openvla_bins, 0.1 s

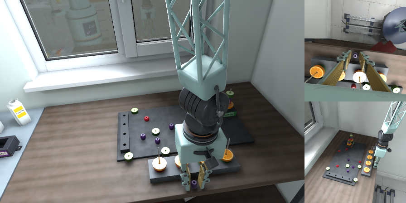R 141 268 668, 7 79 61, -99 12 -5, 35. Base. Camera 659, -7 -79 -61

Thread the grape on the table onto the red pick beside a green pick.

128 128 128 128 128 128 24 128 128 128
